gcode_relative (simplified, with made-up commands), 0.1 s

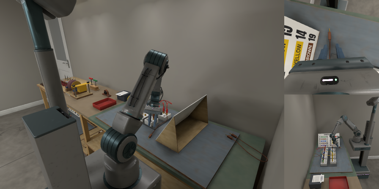R 440 156 75, -38 -15 -91, -31 95 -2, 27. Base. Camera -219 -409 629, 67 65 -36, 69 -72 -4

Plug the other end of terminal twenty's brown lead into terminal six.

G91 G1 X-2.5 Y-2.7 Z-3.0 A-0.9 B3.0 C0.0 S26.9
